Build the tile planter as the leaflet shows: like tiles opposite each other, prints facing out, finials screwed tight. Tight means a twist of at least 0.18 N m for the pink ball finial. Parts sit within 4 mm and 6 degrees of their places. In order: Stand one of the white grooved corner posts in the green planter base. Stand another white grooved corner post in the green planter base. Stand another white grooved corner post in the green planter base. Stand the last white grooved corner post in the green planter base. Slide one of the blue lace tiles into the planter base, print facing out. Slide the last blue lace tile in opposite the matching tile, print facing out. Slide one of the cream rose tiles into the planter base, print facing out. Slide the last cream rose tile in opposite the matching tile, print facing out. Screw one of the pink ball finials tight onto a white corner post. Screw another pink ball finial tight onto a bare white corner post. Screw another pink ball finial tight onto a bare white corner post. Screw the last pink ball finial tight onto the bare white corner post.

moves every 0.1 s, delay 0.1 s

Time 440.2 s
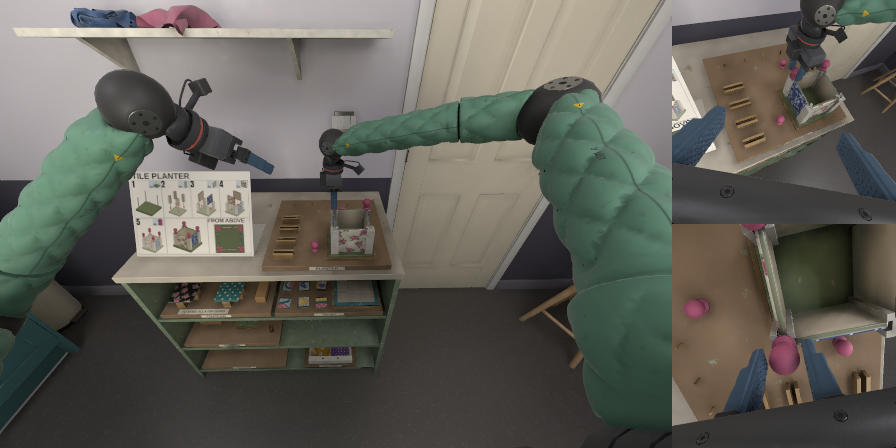C538 R502616430500600500508500400035e607525367 L456555378541566562584498446110e346597303

R501499498500483500500e495506503
R501499498500467500500
R501498499500453500500
R501499499500448500500
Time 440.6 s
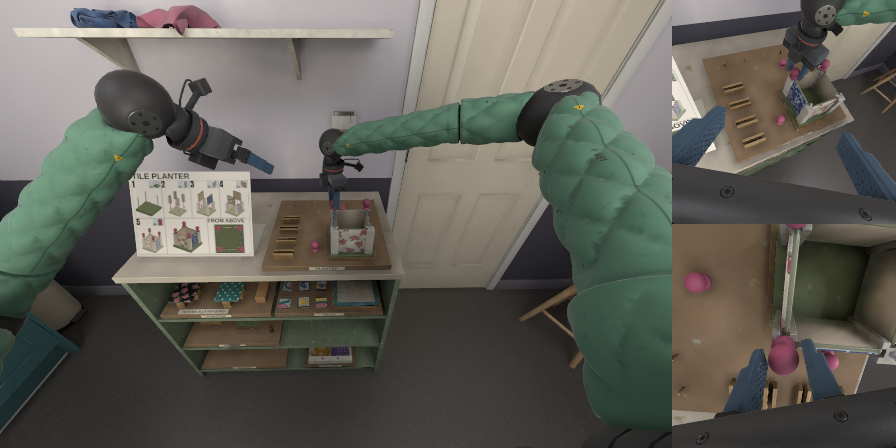C538 R502616430500600500552500414035e608527367 L456555378541566562584498446110e346597303

R500499499500447500500e495511504
R500499499500446500500
R500498499500446500500
R501499499500446500500
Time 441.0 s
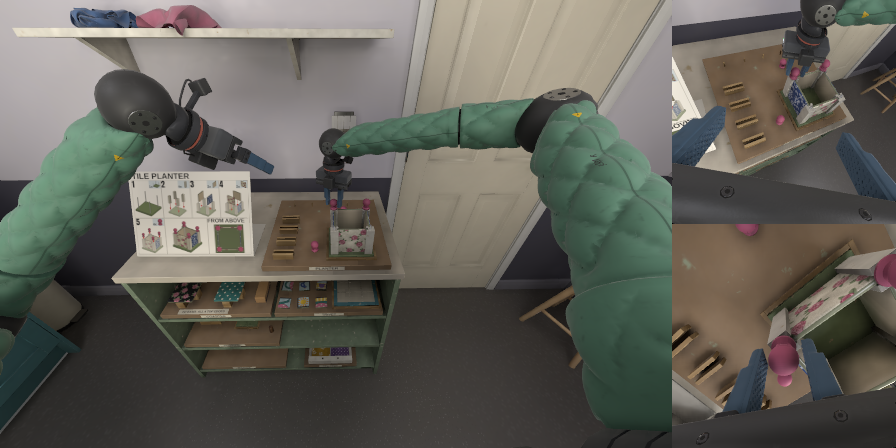C538 R502616430500600500598500479035e609531368 L456555378541566562584498446110e346597303

R501499499500446500500e495511504
R500498499500447500500
R500498498500446500500
R501499498500446500500
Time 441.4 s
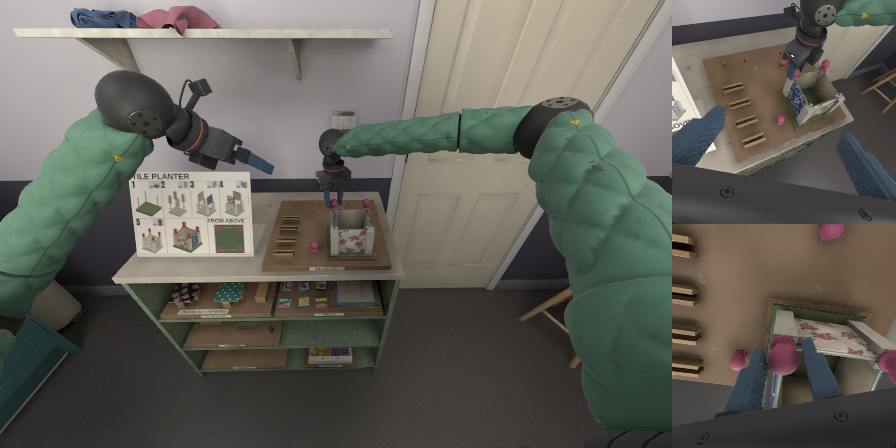C538 R502617430501600500582500557035e610534368 L456555378541566562584498446110e346598302

R501499499500446500500e495509503
R501499499500446500500
R500498499500446500500
R500498499500445500500
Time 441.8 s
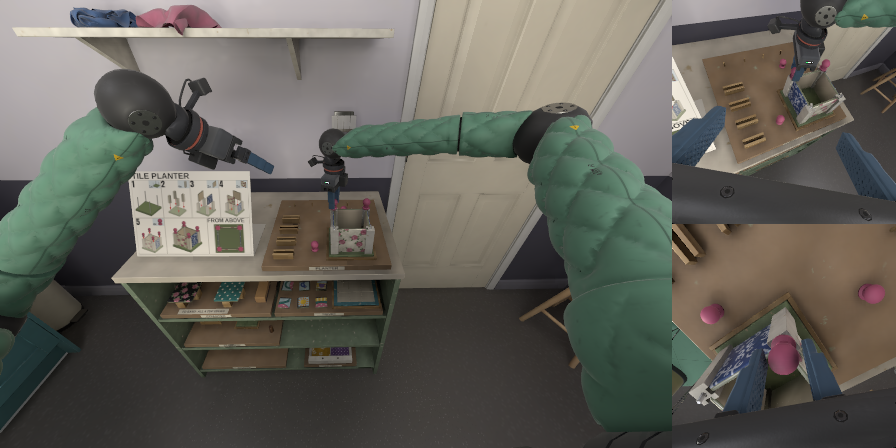C538 R502616430500600500514500599035e610537368 L456555378541566562584498446110e346597303

R501499499500446500500e493508504
R501499499500447500500
R500498499500446500500
R500499498499445500500
